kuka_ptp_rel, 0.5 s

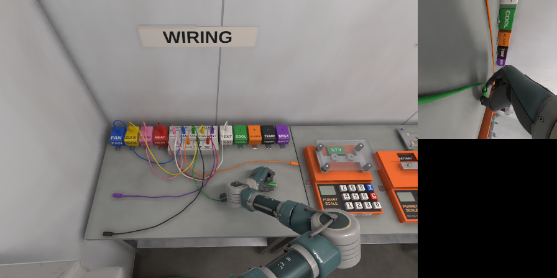R joints 77 64 -119 107 10 -82 63, 482 -438 11, -8 -78 -62, 99 -10 0, 12, tips 14 28 124, 15 66 125, 6 43 75, -10 40 66, -21 39 59. Torso joints 687. Base. Camera 114 -176 910, 54 -2 -84, -2 -100 1

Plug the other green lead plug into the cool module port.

PTP_REL {A1 0.30, A2 0.35, A3 0.17, A4 0.32, A5 0.17, A6 -0.01, A7 -0.44}
GRIP(5.5)
SET_thumb({thumb_x -0.1, thumb_y 5.0, thumb_z 0.2})
SET_index({index_x -0.4, index_y -5.2, index_z -0.1})
